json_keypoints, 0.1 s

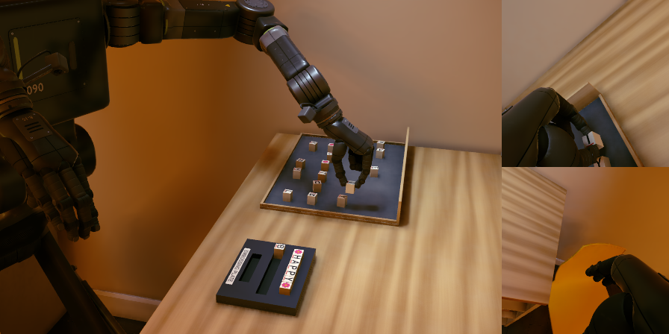R 413 -250 245, 0 0 -100, 100 0 0, 96, tips 15 -12 123, 21 106 124, 4 106 125, -13 107 122, -28 104 102. L 521 390 76, 0 0 -100, -94 -33 0, 4, tips 15 -32 124, 16 -60 125, 6 -44 69, -9 -40 61, -21 -40 55. Base. Camera 1027 -663 619, -54 74 -41, 81 59 0
{"right": {"points": [412.8, -249.8, 365.2, 354.5, -250.0, 245.3, 470.5, -250.0, 245.1], "thumb": [15.0, -12.0, 123.1], "index": [21.1, 105.6, 124.2], "middle": [4.0, 106.3, 125.3], "ring": [-12.5, 106.7, 121.6], "little": [-28.2, 104.4, 102.2]}, "left": {"points": [521.1, 389.8, 196.2, 509.6, 385.6, 76.2, 532.7, 393.7, 76.2], "thumb": [14.9, -32.3, 123.9], "index": [15.6, -59.9, 125.1], "middle": [6.4, -43.7, 69.1], "ring": [-9.5, -40.3, 61.3], "little": [-20.5, -39.7, 54.8]}, "base": [0.0, 0.0, 0.000]}

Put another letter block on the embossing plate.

{"right": {"points": [412.9, -249.8, 365.0, 354.6, -249.9, 245.1, 470.6, -250.0, 244.8]}, "left": {"points": [520.0, 329.3, 196.1, 510.0, 325.3, 76.2, 528.9, 332.0, 76.1], "thumb": [16.9, -46.3, 119.9], "index": [17.7, -46.4, 120.4], "middle": [6.4, -43.7, 66.1], "ring": [-9.5, -40.3, 58.3], "little": [-20.5, -39.7, 52.8]}, "base": [0.1, -0.2, 0.000]}
